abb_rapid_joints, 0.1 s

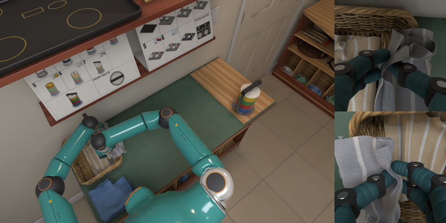R joints 96 26 -80 86 74 -80 -11, 502 35 117, 26 -1 -96, -4 100 -2, 0, tips 0 -2 145, 12 9 146, -12 9 147. L joints 91 27 -75 62 66 -69 151, 654 38 117, 43 -1 -90, 4 -100 3, 0, tips 0 5 144, 12 -8 148, -12 -16 143. Torso joints 480. Base. Camera -59 2 1148, 48 -29 -83, -55 -84 -3
T_ROB_R: MoveAbsJ [95.5,26.4,-80.3,86.2,74.1,-80.1,-10.6], vmax, fine, tool0;
T_ROB_R: g_MoveTo 0.0;
T_ROB_R: Set_thumb [0.0,-2.5,145.0];
T_ROB_R: Set_index [11.5,8.8,146.3];
T_ROB_R: Set_middle [-11.5,8.9,147.4];
T_ROB_L: MoveAbsJ [90.8,27.1,-75.5,62.4,65.8,-69.5,151.3], vmax, fine, tool0;
T_ROB_L: g_MoveTo 0.0;
T_ROB_L: Set_thumb [0.0,5.0,143.9];
T_ROB_L: Set_index [11.5,-8.0,147.8];
T_ROB_L: Set_middle [-11.5,-16.1,143.0];
Set_torso [479.5];
Set_base [0.0,0.0,0.0];

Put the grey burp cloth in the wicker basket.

T_ROB_R: MoveAbsJ [96.0,23.1,-81.5,81.9,75.6,-79.0,-11.6], vmax, fine, tool0;
T_ROB_R: Set_thumb [0.0,26.5,124.9];
T_ROB_R: Set_index [11.5,-14.7,133.8];
T_ROB_R: Set_middle [-11.5,-17.7,133.0];
T_ROB_L: MoveAbsJ [89.7,28.1,-75.0,61.1,67.7,-69.5,148.2], vmax, fine, tool0;
T_ROB_L: Set_thumb [0.0,-22.1,125.8];
T_ROB_L: Set_index [11.5,21.5,132.1];
T_ROB_L: Set_middle [-11.5,-6.3,139.2];
Set_base [0.0,0.1,0.0];
